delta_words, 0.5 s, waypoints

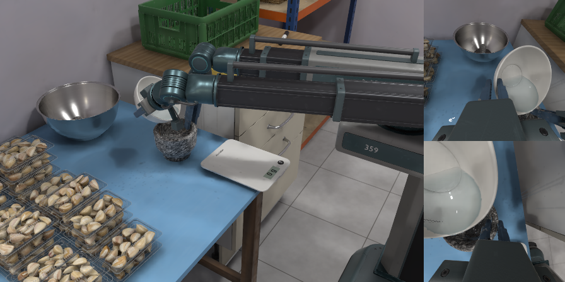R -72 659 1078, -19 97 18, 75 2 66, 14. L -205 578 1013, -48 62 62, 67 -19 72, 12. Camera 746, -1 56 83, 100 1 0

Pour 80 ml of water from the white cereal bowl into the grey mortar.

R right 1 away 1 tipaway 1 tipright 1 close 14 L up 4 away 1 cw 2 tipleft 2 close 12
